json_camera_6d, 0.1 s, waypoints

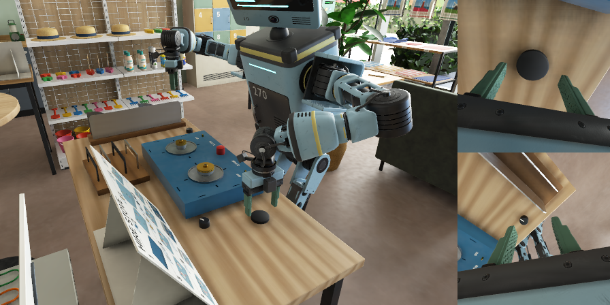R -255 -316 1477, -1 89 46, 6 -45 89, 54. L 97 160 932, 1 89 45, 88 -22 43, 82. Base. Camera 614, 0 -89 -46
{"right": {"position": [-0.255, -0.316, 1.477], "rotation": [-0.998, -0.036, 0.054, 0.065, -0.454, 0.888], "gripper": 0.054}, "left": {"position": [0.097, 0.160, 0.932], "rotation": [-0.481, -0.394, 0.783, 0.877, -0.224, 0.426], "gripper": 0.082}, "base": [0.000, 0.000, 0.000]}

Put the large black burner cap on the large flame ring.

{"right": {"position": [-0.255, -0.316, 1.477], "rotation": [-0.998, -0.037, 0.054, 0.065, -0.454, 0.889], "gripper": 0.054}, "left": {"position": [0.097, 0.164, 0.934], "rotation": [-0.486, -0.389, 0.783, 0.874, -0.215, 0.436], "gripper": 0.082}, "base": [0.000, 0.000, 0.000]}
